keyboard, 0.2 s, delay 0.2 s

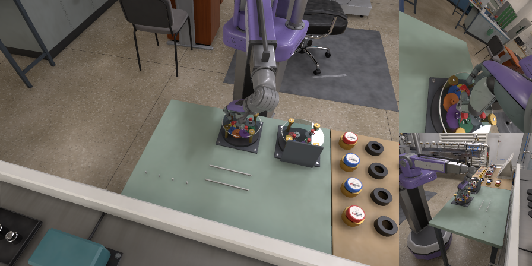R 108 771 679, 0 100 0, -62 0 79, 9, tips 16 28 105, 17 69 105, 7 34 83, -9 31 76, -17 32 66. Base. Camera 852, -3 77 63, 100 4 0

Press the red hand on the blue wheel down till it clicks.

> d24 r35 s28 q14 z16 middle 0 1 1 little 0 1 3
